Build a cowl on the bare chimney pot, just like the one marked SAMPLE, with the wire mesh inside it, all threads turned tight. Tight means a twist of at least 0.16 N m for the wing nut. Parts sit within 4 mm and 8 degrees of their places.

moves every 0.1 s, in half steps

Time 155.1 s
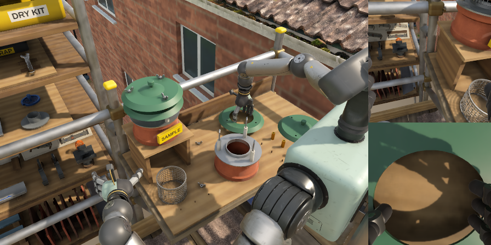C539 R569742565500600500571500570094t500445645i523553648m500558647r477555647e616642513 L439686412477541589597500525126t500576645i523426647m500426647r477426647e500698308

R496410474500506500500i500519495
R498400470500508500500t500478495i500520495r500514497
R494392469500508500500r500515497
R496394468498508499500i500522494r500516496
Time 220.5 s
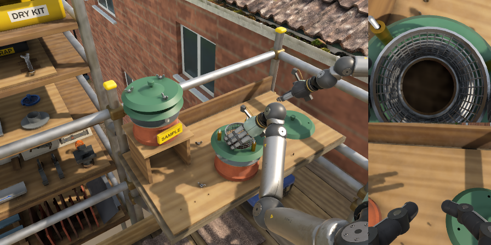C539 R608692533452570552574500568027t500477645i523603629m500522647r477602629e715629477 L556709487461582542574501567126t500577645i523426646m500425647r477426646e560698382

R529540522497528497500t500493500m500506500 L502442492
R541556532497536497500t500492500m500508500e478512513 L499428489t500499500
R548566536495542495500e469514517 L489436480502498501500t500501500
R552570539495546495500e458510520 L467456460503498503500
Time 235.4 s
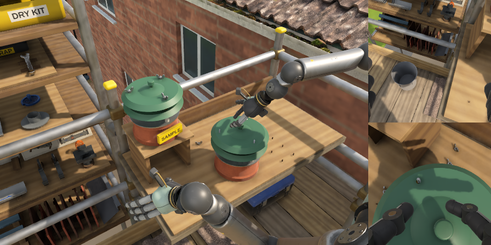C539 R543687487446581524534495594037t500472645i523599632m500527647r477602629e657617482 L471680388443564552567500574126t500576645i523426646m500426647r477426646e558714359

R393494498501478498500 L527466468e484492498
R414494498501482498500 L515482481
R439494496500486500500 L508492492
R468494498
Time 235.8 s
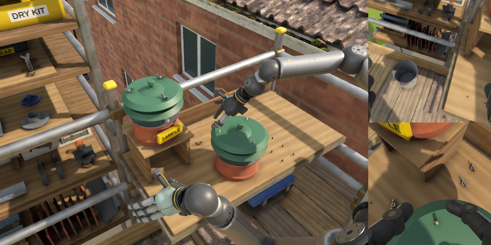C539 R525686486444581517522495597037t500472645i523599632m500527647r477602629e641617477 L473677385443564552567500574126t500576645i523426646m500426647r477426646e556714359

hold
hold
R504498499500500500500
hold
hold
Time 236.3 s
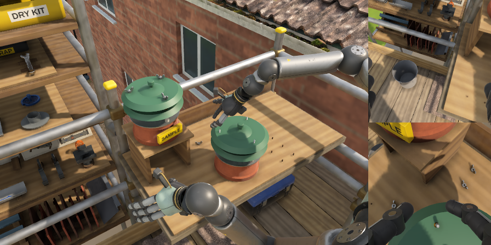C539 R525686486444581517521495598037t500472645i523599632m500527647r477602629e640618477 L473677385443564552567500574126t500576645i523426646m500426647r477426646e556714359

hold
hold
L502496499
hold
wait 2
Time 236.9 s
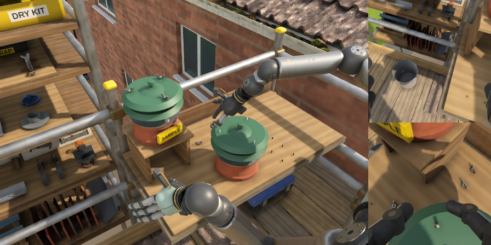C539 R525686486444581517521495598037t500472645i523599632m500527647r477602629e640618477 L473677385443564552567500574126t500576645i523426646m500426647r477426646e556713359

B502498500
B509491500
B519481500
L504500509 B529471500
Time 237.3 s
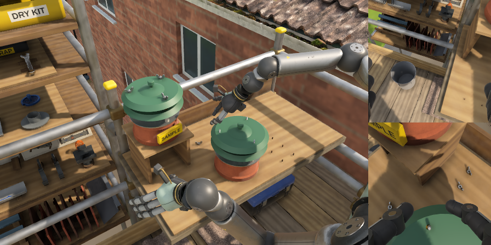C539 R525685490444581517521494598037t500472645i523599632m500527647r477602629e640618482 L473676388443564552567499574126t500576645i523426646m500426647r477426646e556713364

R501508513 B537462499
B541458500
B544457501
B542459501
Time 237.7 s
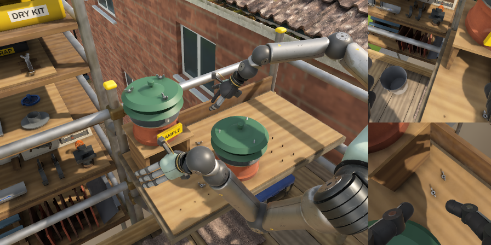C539 R526688517444582516522495598037t500472645i523599632m500527647r477602629e641618506 L474678416444565551567500574126t500576645i523426646m500426647r477426646e557714388

B539462500
B531469500
B523477499
B515485500
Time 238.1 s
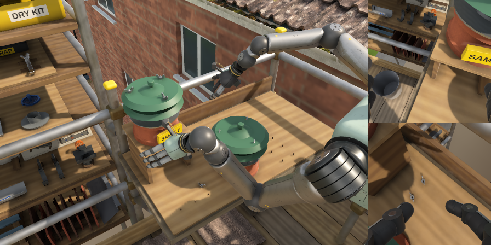C539 R528687537444581516521495598037t500472645i523599632m500527647r477602629e642617526 L476677435443564551567500574126t500576645i523426646m500426647r477426646e558714408

hold
hold
hold
hold
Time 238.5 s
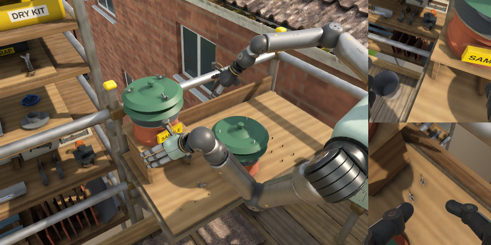C539 R527686537444581517521495598037t500472645i523599632m500527647r477602629e642617528 L475677436443564552567500574126t500576645i523426646m500426647r477426646e558714410

hold
hold
hold
hold
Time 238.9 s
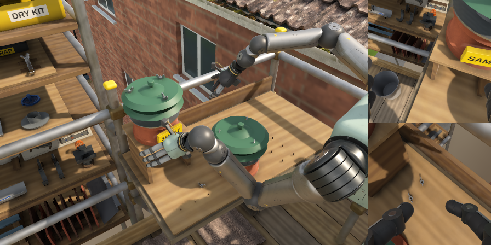C539 R527687538444581516521495598037t500472645i523599632m500527647r477602629e642618528 L475677437443564552567500574126t500576645i523426646m500426647r477426646e558714410

hold
R503500497 L502500499
R502510499e494514498 L502510501e500510500
R502526501e494530498 L502524501e498526499
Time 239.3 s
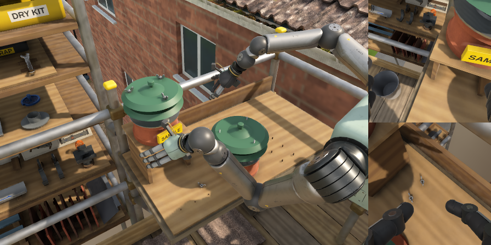C539 R527688538444581517521495598037t500472645i523599632m500527647r477602629e642618528 L475679436443564552567500574126t500576645i523426646m500426647r477426646e558714410

R502540501e496542499 L501540498e500540500
R502548499e496548499 L501550498e506546500
R502550499e496550501 L502552499e509548498
R502544499e496548499 L502542499e502544499
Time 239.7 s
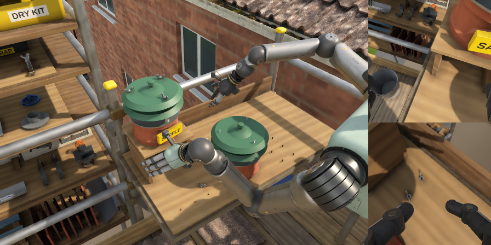C539 R527698538444581517521495598037t500472645i523599632m500527647r477602629e642628528 L475688436444564552567500574126t500576645i523426646m500426647r477426646e560724410

R502538499e496544499 L502536499e498540499
R502536499e496542499 L502536499e498540499
R502538499e496542499 L502538499e498540499
R502538501e496542499 L502538499e498540499
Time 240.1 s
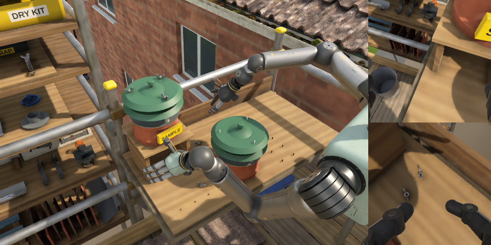C539 R527708538444581517521495598037t500472645i523599632m500527647r477602629e642637528 L475698436443564552567500574126t500576645i523426646m500426647r477426646e560733410

R502530499e497538497 L502530499e492538500
R502516499e497528497 L502516499e488526499
hold
hold
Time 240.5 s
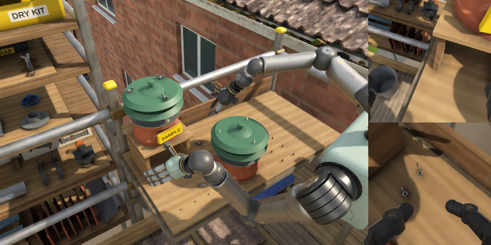C539 R527711538444581517521495598037t500472645i523599632m500527647r477602629e642642528 L475701436443564552567500574126t500576645i523426646m500426647r477426646e558738410

hold
hold
R498504499i500503497m500499500
R484526500500496500500t500503500m500496500
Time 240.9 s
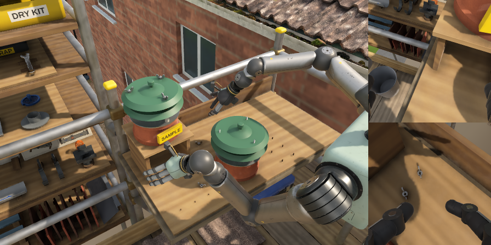C539 R526712538444581516521495598036t500472645i523599632m500526647r477602629e641642528 L475701436443564552567500574126t500576645i523426646m500426647r477426646e558738410

R466554497501492498500t500504500m500495500
R451578497501488498500t500504500m500495500
R445586498500488500500t500504500i500504496m500496500e436550475
R445588498498488499500t500501500m500497499e429542463
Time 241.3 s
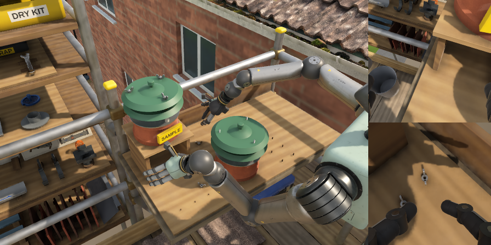C539 R515729538444582511513495599027t500476645i523598633m500521647r477602629e631651525 L475702436443564552567500574126t500576645i523426646m500426647r477426646e558738410

R447584498500488500500t500506499i500502498m500490497r500497502e427542456 L502498499
R455568498502488501500t500502500i500504496m500499500r500501500e438546459
R467552500500492500500t500504499i500504497m500494499r500500501e452544464
R484526500500496500500t500500501i500502498m500504502r500502498
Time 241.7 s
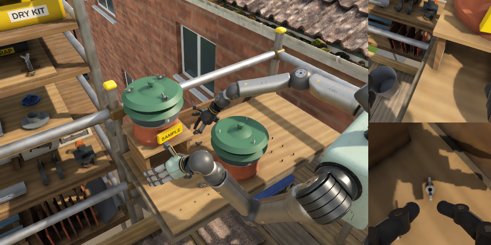C539 R506743538445583507505495600018t500479644i523599632m500516645r477602629e618659516 L475702436443564552567500574126t500576645i523426646m500426647r477426646e558738410

R498506499i500504496
Ri500503497
Rm500502500
Rr500502498
hold
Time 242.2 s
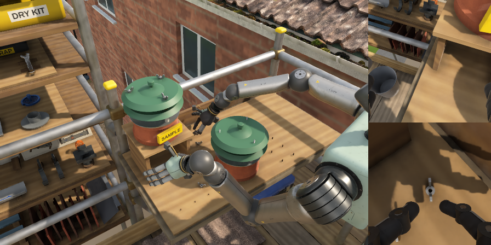C539 R506743538444583507505495600023t500478645i523602629m500519647r477598633e617660516 L475702436443564552567500574126t500576645i523426646m500426647r477426646e558738410

R496508501t500502499m500498499r500504496
R486526507t500505498i500498502m500492498r500504497
R484536506t500504500i500501500m500497500r500505496
R491536504t500502500m500499500
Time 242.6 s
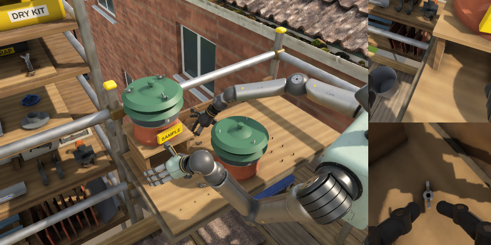C539 R503748539444583507505495600015t500481644i523602630m500515645r477600631e614665512 L475702436443564552567500574126t500576645i523426646m500426647r477426646e558738410

R498522501t500505499i500497502m500494498r500500499
R502508499t500501501i500500499m500500501r500501499
Rt500503499i500501499m500496499r500501499
Rt500499501i500502498m500503502
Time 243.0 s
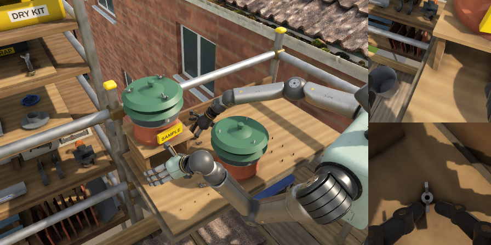C539 R502751539444583507505495600012t500484644i523598633m500513646r477599632e612667511 L475702436443564552567500574126t500576645i523426646m500426647r477426646e558738410

Rt500502500i500504496m500499501r500503497
Rt500504501m500497501
Rm500495500
Rt500505500m500495500
Rt500505500m500495500
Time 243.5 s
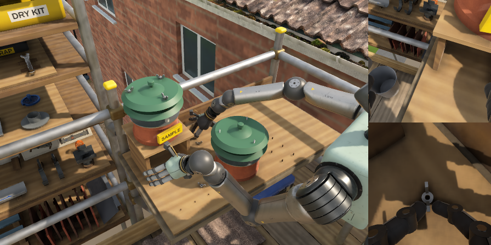C539 R502751539444583507505495600004t500487645i523598633m500510647r477599632e612667511 L475702436443564552567500574126t500576645i523426646m500426647r477426646e558738410

Rt500505500m500495500
Rt500501500m500499500
Rt500504498i500504496m500493497r500503497
Rt500508496i500501499m500487493r500499500
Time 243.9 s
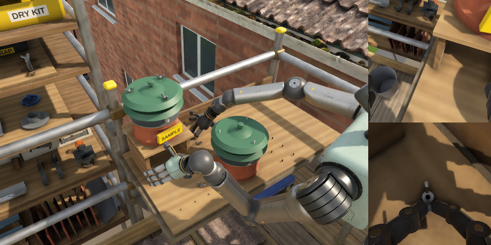C539 R502751539444583507505495600001t500490645i523598633m500508647r477599633e613667511 L475702436443564552567500574126t500576645i523426646m500426647r477426646e558738410

Rt500510494i500497502m500483491r500496503
Rt500510495i500495504m500484492r500495504
R504486499i500496503r500496503
R505464497t500510496i500498502r500498502
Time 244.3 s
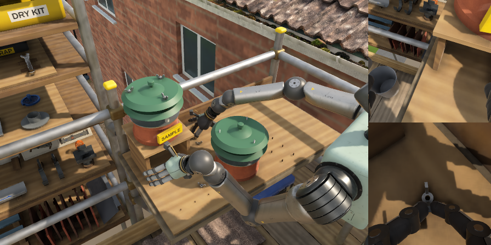C539 R502751539444583507505495600000t500491644i523591638m500507646r477591638e613667511 L475702436443564552567500574126t500576645i523426646m500426647r477426646e558738410

R514440495500498500500i500498501r500498501
R528428489500494500500
R539416486500492500500i500498501r500498501
R544406483500492500500i500496502r500496502
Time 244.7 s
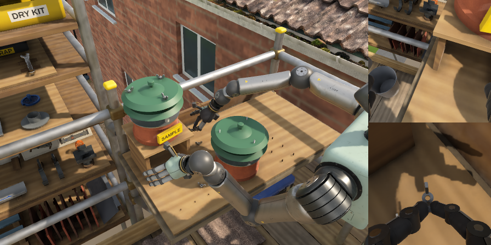C539 R507736537444583505502495600000t500491644i523589640m500507646r477589640e620655517 L475702436443564552567500574126t500576645i523426646m500426647r477426646e558738410

R546400481500492500500i500495503r500495503
R547400479500490500500
R549402480498490499500i500495502r500495502
R551402478498490499500
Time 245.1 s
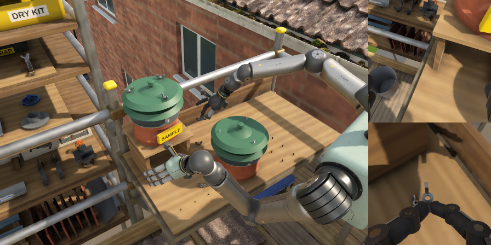C539 R515718533443582502496494600000t500491644i523584642m500507646r477584642e632640522 L475702436443564552567500574126t500576645i523426646m500426647r477426646e558738410

R554406477500490500500
R559408474500490500500i500496502r500496502
R568416470498488499500
R575426468498488499500
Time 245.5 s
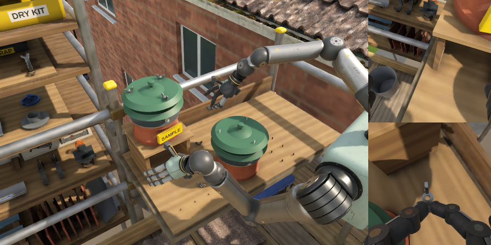C539 R527698528443582498489494599000t500491644i523580644m500507646r477580644e647628524 L475702436443564552567500574126t500576645i523426646m500426647r477426646e558738410

R584440464501490498500
R591456460501490498500
R598470458498488499500
R601486456498490499500
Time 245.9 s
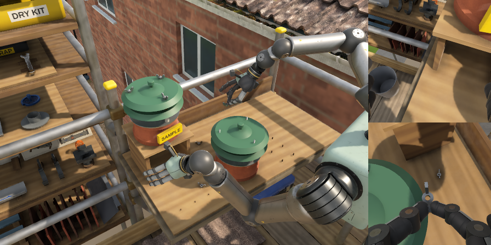C539 R548686519444582493480495598000t500491644i523578645m500507646r477578645e665623527 L475702436443564552567500574126t500576645i523426646m500426647r477426646e558738410

R602498457498490499500
R601506454500490500500
R583518462501490498500
R554532475499492498500
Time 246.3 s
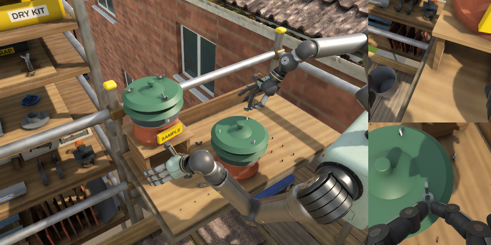C539 R569687509444582489473494596000t500491644i523577645m500507646r477577645e684626529 L475701437443564552567500574126t500576645i523426646m500426647r477426646e558738410

R526532488499494498500
hold
R501504496
hold
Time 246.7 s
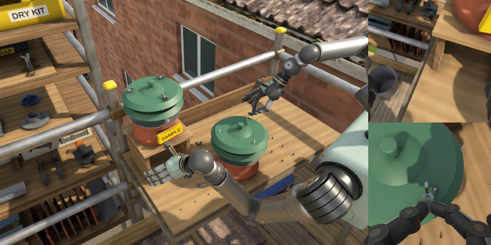C539 R572692508445583487471495595000t500491644i523577645m500507646r477577645e686628530 L475702437443564552567500574126t500576645i523426646m500426647r477426646e558738410

hold
hold
hold
R500500500
hold
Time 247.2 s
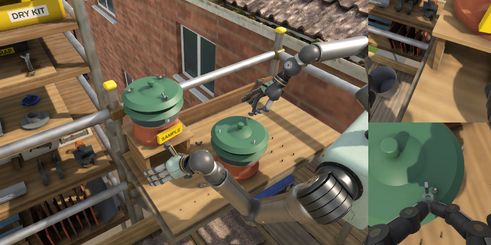C539 R572692508445583487471495595000t500491644i523577645m500507646r477577645e686628530 L475701437443564552567500574126t500576645i523426646m500426647r477426646e558738410

hold
hold
R494504500
R484510504
R480514507
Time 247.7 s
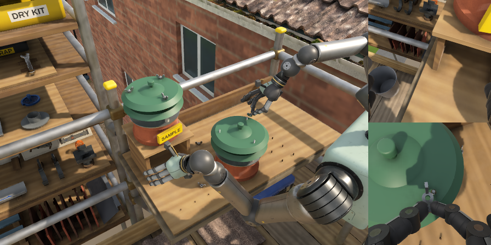C539 R571693509446583487470495595000t500491644i523577645m500507646r477577645e684628530 L475701436443564552567500574126t500576645i523426646m500426647r477426646e558738410

R482510506
R489506501
hold
hold
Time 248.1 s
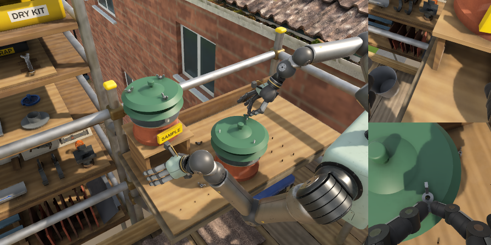C539 R568695510446583487471495595000t500491644i523577645m500507646r477577645e682629531 L475701437443564552567500574126t500576645i523426646m500426647r477426646e558738410

hold
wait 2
R502500499
R502504499
R501508498
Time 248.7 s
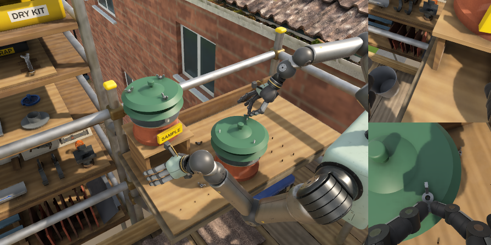C539 R568696510445583487471495595000t500491644i523577645m500507646r477577645e682629531 L475701437443564552567500574126t500576645i523426646m500426647r477426646e558738410

R501510498
R501512498
R502512499
R502508499
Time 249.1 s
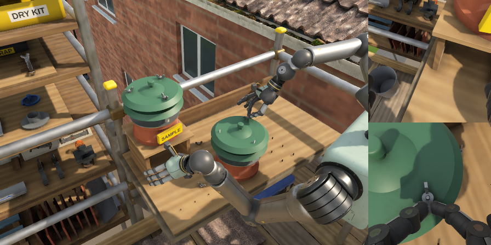C539 R568698510445583487471495595000t500491644i523577645m500507646r477577645e682630531 L475701437443564552567500574126t500576645i523426646m500426647r477426646e558738410

hold
R501502498500500500500
hold
R501498498
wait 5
Rt500507497m500490495
Rt500502499m500497499
Rt500499500m500501500
hold
Rt500499500m500501500
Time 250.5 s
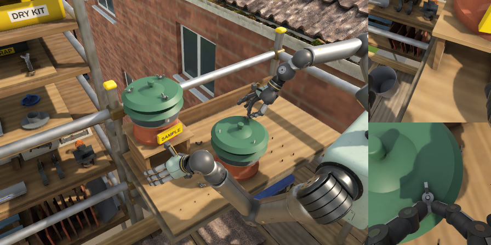C539 R568698510445583487471495595002t500489645i523577645m500509647r477577645e682630531 L475701437443564552567500574126t500576645i523426646m500426647r477426646e558738410

Rt500499500
Rt500496500m500504500
Rt500491500i500510495m500508500r500510495
Rt500489500i500515491m500511500r500515491
Rt500488500i500519488m500512500r500519488
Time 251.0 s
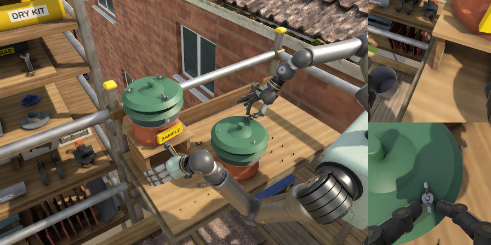C539 R568698510445583487471495595015t500482645i523585642m500515646r477585642e682630531 L475701437443564552567500574126t500576645i523426646m500426647r477426646e558738410

Rt500488500m500512500
Rt500490500i500510493m500510500r500510493
Ri500507495r500507495
hold
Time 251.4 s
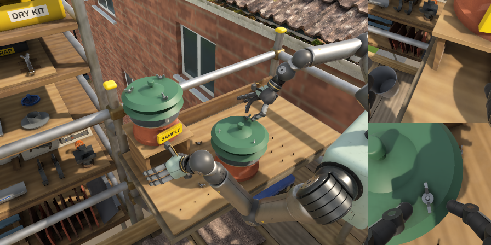C539 R568698510445583487471495595041t500470645i523601630m500528647r477601630e682630531 L475701437443564552567500574126t500576645i523426646m500426647r477426646e558738410

Ri500502498
Rr500501499
R498498499500502500500i500502498r500502498
R487496501499506498500i500503497
R477494502497510495500
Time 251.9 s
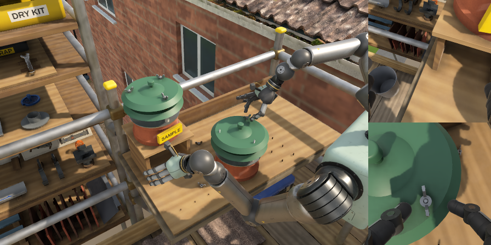C539 R566698510446583488473496596042t500469645i523600631m500529647r477601631e680630531 L475701437443564552567500574126t500576645i523426646m500426647r477426646e558738410

R463494500498514493500
R460498504497514495500
R466500518497512495500
R481500534497512495500
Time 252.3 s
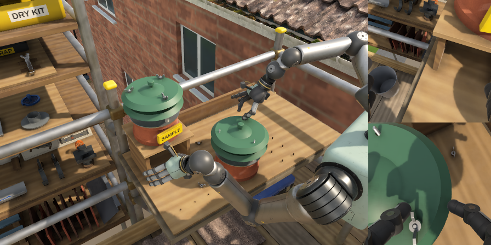C539 R558698513449585491483500598042t500469645i523601631m500529647r477601631e671628530 L475702436443564552567500574126t500576645i523426646m500426647r477426646e558738410

R501498544500514494500
R520500541500514494500t500501500
R538498527497514495500
R547500510497512495500
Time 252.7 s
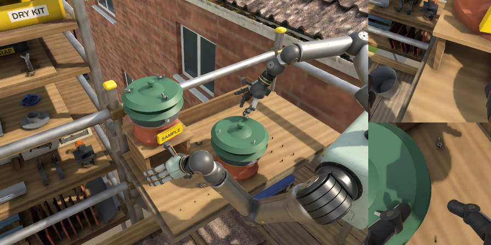C539 R562698520451587495492502600042t500468645i523601631m500529647r477601631e672628530 L475702436443564552567500574126t500576645i523426646m500426647r477426646e558738410

R549500488498512493500
R539500471498512493500t500501500
R520498456497512495500
R498498452497512495500e474480489
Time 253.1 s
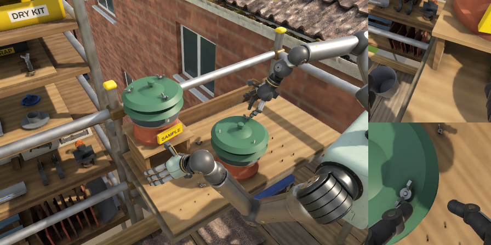C539 R570698515455589497503504600040t500471645i523601631m500529647r477601631e676627530 L475701437443564552567500574126t500576645i523426646m500426647r477426646e558738410

R478500459498512493500
R464500474498512493500
R460500496498514493500t500498500
R464498517497514495500
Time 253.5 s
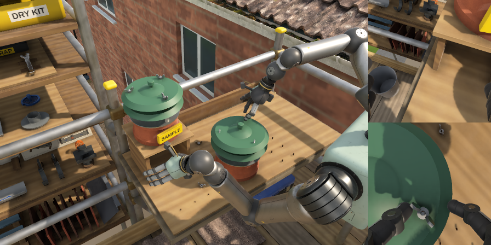C539 R562698511459591500513506599041t500470645i523601631m500529647r477601631e666623527 L475702436443564552567500574126t500576645i523426646m500426647r477426646e558738410

R479498534497514495500t500498500
R497500541497512495500
R518500540497512495500
R537500531497514495500
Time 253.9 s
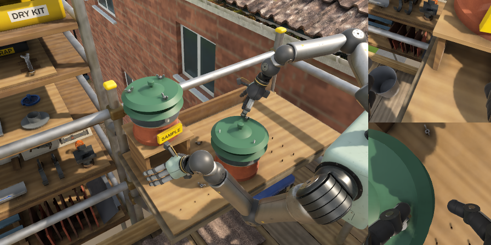C539 R562698520463593501522508597043t500468645i523601631m500529647r477601631e663623527 L475702436443564552567500574126t500576645i523426646m500426647r477426646e558738410

R549498511500514494500t500501500
R550498491500512494500
R539498469498512493500t500502500
R522498456497512495500
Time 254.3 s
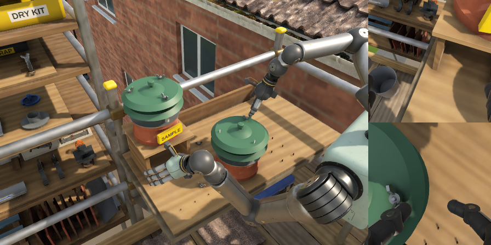C539 R572698517467594504533508594041t500470645i523601631m500529647r477601631e668623527 L475701437443564552567500574126t500576645i523426646m500426647r477426646e558738410

R499500450498512493500
R481500456496512493500
R464498472496512493500
R458498493497512495500t500499500e445490479
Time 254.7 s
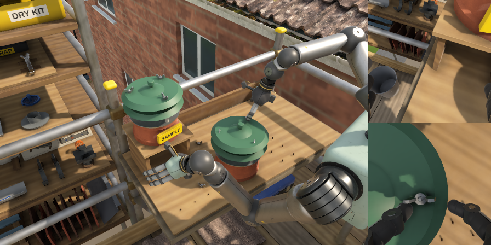C539 R566698510472596504541508591040t500471645i523601631m500529647r477601631e660621525 L475702436443564552567500574126t500576645i523426646m500426647r477426646e558738410

R463498515497512495500
R477498533497514495500t500498500
R497500543497514495500
R518500542499514496500
